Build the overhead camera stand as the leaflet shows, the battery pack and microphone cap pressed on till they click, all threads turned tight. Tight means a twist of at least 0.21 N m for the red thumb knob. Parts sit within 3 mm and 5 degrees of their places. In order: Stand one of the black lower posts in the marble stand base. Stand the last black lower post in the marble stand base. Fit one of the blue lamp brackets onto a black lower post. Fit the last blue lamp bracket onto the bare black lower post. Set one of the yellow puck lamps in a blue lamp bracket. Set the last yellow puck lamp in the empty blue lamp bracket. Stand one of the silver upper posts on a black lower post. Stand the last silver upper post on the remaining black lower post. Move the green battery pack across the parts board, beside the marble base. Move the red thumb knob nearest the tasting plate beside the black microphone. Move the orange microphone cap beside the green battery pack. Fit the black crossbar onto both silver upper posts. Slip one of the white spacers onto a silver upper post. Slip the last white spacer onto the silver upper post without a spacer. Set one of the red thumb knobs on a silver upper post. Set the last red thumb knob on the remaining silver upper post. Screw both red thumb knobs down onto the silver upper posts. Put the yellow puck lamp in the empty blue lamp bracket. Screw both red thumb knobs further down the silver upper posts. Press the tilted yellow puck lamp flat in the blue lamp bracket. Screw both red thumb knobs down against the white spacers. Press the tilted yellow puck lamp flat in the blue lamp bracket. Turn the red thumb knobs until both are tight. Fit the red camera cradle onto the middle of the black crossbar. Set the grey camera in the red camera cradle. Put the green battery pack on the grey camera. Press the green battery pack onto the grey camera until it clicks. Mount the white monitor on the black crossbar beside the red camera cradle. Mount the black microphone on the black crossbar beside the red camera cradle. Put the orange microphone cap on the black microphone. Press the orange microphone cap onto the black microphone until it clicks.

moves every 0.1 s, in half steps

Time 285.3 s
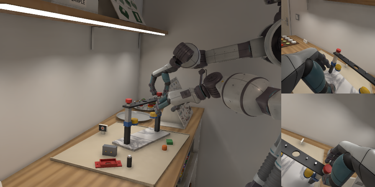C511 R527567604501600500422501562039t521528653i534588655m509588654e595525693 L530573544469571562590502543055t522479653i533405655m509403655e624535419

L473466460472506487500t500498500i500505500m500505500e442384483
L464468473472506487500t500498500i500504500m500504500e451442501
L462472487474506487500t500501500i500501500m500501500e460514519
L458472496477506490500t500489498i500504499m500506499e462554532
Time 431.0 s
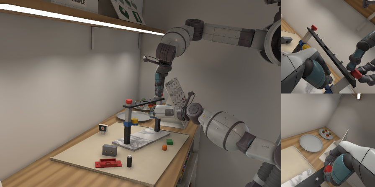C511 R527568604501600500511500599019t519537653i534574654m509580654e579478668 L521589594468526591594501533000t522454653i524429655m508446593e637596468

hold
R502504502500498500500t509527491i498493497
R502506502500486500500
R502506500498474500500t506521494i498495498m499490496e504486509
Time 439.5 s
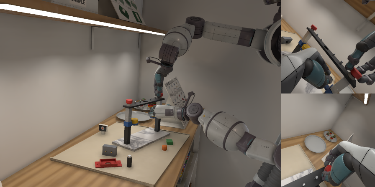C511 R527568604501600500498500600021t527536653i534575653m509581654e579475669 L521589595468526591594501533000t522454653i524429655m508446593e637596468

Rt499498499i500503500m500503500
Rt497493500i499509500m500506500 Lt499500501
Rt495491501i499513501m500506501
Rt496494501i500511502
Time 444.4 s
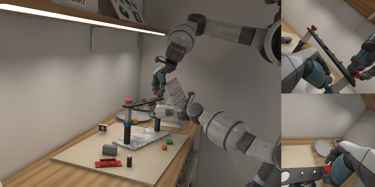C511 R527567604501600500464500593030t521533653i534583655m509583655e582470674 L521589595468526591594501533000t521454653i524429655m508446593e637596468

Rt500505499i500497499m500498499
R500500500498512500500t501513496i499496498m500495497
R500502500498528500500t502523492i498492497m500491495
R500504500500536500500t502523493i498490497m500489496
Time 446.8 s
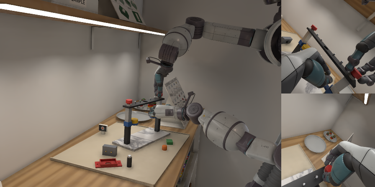C511 R527569604501600500498500600025t522534653i533578653m508583654e579476669 L521589595468526591594501533000t521454654i524429655m508446593e637596468

Rt499492500i500509501m501505500 Lt500500499
Rt500495500
R500500500500496500500t500499501i500503501m501501501
R500500500500486500500e505486505
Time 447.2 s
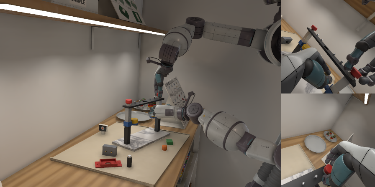C511 R527568604501600500497500600039t521528653i533587654m509588654e579475669 L521589595468526591594501533000t521454653i524429655m508446593e637596468

R500498500500474500500 Lt500500501
R500492500500466502500
R502492500500464500500t500502500i500499500m500498500
R500492500500464500500t500506500i500496500m500494500
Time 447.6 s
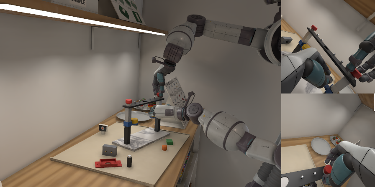C511 R527567604501600500475500597038t521529653i533587654m509587655e581472672 L521589594468526591594501533000t522454654i524429655m508446593e637596468

R500496500500468500500t500509500i500492500m500491500
R500500500500480500500t500505500i500490500m500494500
R500500498498496500500t500499500i500496500m500494500
R500502500498514502500t500500499m500498499e496502491
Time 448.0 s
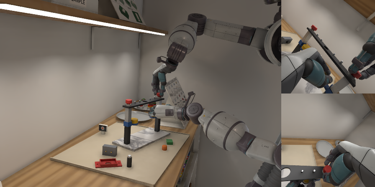C511 R527567604501600500461500592025t521534654i534579655m509580655e583470675 L521589595468526591594501533000t521454654i524429655m508446593e637596468

R500504500500530500500t501512497i500498499m500495498
R500504500500536500500t502522494i499492497m499492496
R498504498500534500500t502519495i499493498
R500504500500532500500t503518495i499492498m499490496
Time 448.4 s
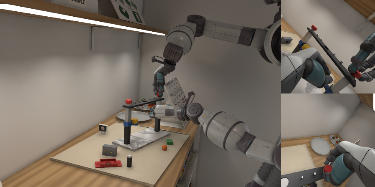C511 R527567604500600500482500598021t519537652i534578654m509580655e581473672 L521589594468526591594501533000t522454654i524429655m508446593e637596468

R500504502500530498500t505521494i498491497m500488495
R500504502500526498500t506523493i498490497m500487495e493510484
R500506500500524498500t508526492i498489497m499486495
R500506500502522500500i498490497m499486494
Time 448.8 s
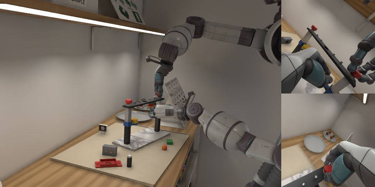C511 R527567604501600499502501600020t517537652i534576654m509580655e579475669 L521589594468526591594501533000t522454654i524429655m508446593e637596468

R500506500502520500500t510526492
R500506502500514500500
hold
hold
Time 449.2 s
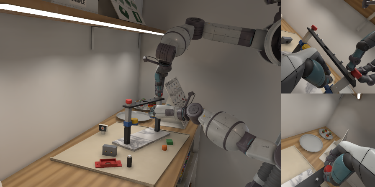C511 R527568604500600500511500599020t520537653i533574653m510579654e579477668 L521589594468526591594501533000t522454654i524429655m508446593e637596468

R502502500 Lt499500499
R502502498500498498500
R502502498500486500500
R502504500498474500500t503520494i499495499m499490497
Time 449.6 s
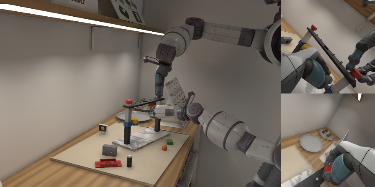C511 R527568604501600501507499600018t523537653i533574653m509579653e579476668 L521589594468526591594501533000t521454653i524429655m508446593e637596468

R502504500498478500500t500507498i500498499m500497499
Rt498499500i500499500m500501500
Ri500500499
Rt498500500m500501500 Lt500500501
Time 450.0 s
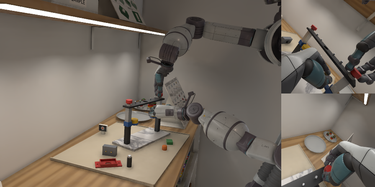C511 R527568604501600500498500600022t524535653i534575653m509579654e579476669 L521589595468526591594501533000t521454653i524429655m508446593e637596468

Rt499500500i500501500m500501500
Rt499497499i500503500m500504500
Rt499493499i500509501m500508500
Rt498493500i499511502 Lt500501500
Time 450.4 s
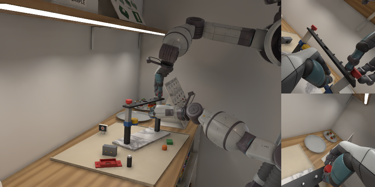C511 R527568604501600500497500600029t523532653i534580653m509584654e579476669 L521589595468526591594501533000t521454654i524429655m508446593e637596468

Rt499496501m500504501
R500500500500498500500i500503501
R500500500500486500500
R498500500500472500500e506482509
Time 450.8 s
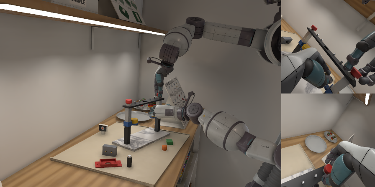C511 R527568604501600500493500600039t522528654i533587655m509588655e580475670 L521589594468526591594501533000t522455654i524429655m508446593e637596468

R498494500500466502500 Lt500499500
R500488500500466502500t499503500i500498500m500498500
R502490500500466500500t499507500i500494500m500495500
R502496502500468500500i500491500m500492500
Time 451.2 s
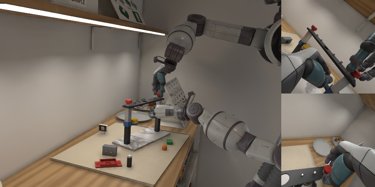C511 R527567604501600500469500595034t521531654i533585655m509586655e582471673 L521589594468526591594501533000t522454654i524429655m508446593e637596468

R500500500500480500500t500506500i500494500m500495500
Rt500505500i500494500m500495500
R498502500500514500500t500501500i500498500m500499500e496502491
R500504500500530500500t501511497i499494498m499495498
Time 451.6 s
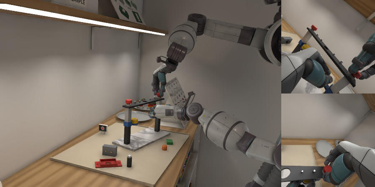C511 R527567604501600500464500593025t521534654i534578655m509581655e582470674 L521589595468526591594501533000t522454654i524429655m508446593e637596468

R500506500500536500500t502522493i498490496m499490496
R500506500500534500500t504528490i498487495m499487494
R500504502500532500500e491512482
R500504502500530500500t506527491i498487496m499485494 Lt499501500
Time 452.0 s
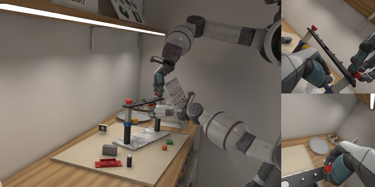C511 R527567604500600500488500599020t518538652i534576654m509580654e580474671 L521589594468526591594501533000t522454654i524429655m508446593e637596468

R502504500500528498500t508527491
R502504500500526498500
R500506502500524498500
R502506502500520500500
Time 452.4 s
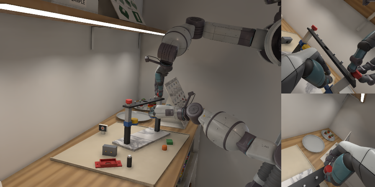C511 R527567604501600500506500600019t515537652i534574654m508580654e579476668 L521589594468526591594501533000t522454654i524429655m508446593e637596468

R502506502500512500500t513527491i498490497
hold
Lt500500499
R502506502500502498500
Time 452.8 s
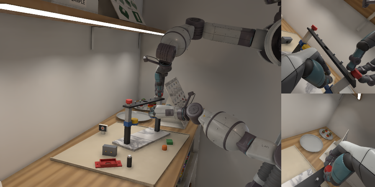C511 R527568604500600500510500599018t523538653i534572653m508579654e579477668 L521589594468526591594501533000t522454653i524429655m508446593e637596468

hold
R502502500
R502502500500498500500 Lt499499500
R502504500500486500500t502526491
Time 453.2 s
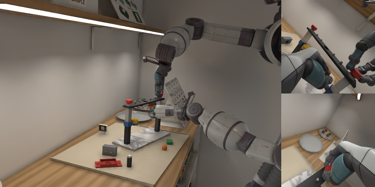C511 R527568604501600501510499599017t524538653i534572653m508579654e579477668 L521589594468526591594501533000t522454653i524429655m508446593e637596468

R504504501498474500500t501520494i498495498m500489496
R504504501498480500500t500507498i499498499m500496499
Rt499500500i501500500m500501500e501492504
Rt499499500i501500500
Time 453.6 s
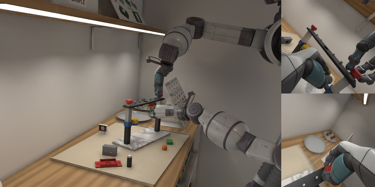C511 R527568604501600500498500600019t526537653i534573653m508579654e579475669 L521589595468526591594501533000t521454653i524429655m508446593e637596468

Ri500501500m500502500 Lt499500501
Rt499500500
Rt499497500i499503500m500504500
Rt498493500i500510501m500507501 Lt499500500
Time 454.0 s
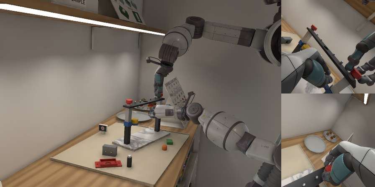C511 R527568604501600500498500600022t525535653i534575653m508582654e579475669 L521589594468526591594501533000t521454654i524429655m508446593e637596468

Rt496491500i500515501m501507501
Rt497495500
Ri500504500m501501500
hold
